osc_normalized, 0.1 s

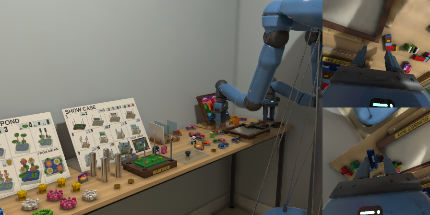R 323 -199 86, 0 -1 -100, 34 94 -1, 39. L 507 42 70, 0 0 -100, -14 99 0, 53. Base. Camera -747 1731 603, 71 -67 -21, -69 -73 0

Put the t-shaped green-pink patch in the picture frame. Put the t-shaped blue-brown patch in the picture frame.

[0.014, 0.073, -0.007, 0.004, 0.000, -0.240, 0.34, 0.059, 0.158, -0.002, -0.005, 0.002, 0.033, -0.12, 0.000, 0.000, 0.000]
